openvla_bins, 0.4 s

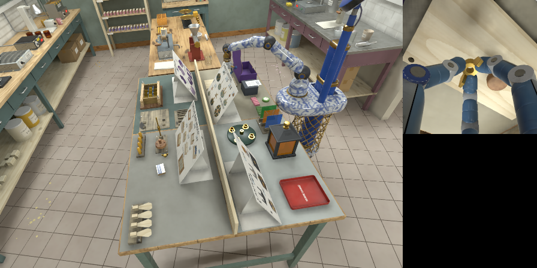R 221 -494 1972, 7 72 69, -96 24 -15, 11, tips 0 -14 147, 12 8 147, -10 6 145. Base. Camera 1095, -6 -72 -70

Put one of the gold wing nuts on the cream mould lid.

127 136 141 128 128 128 18 128 128 128 128 128 128 128 128 128 128 128 128
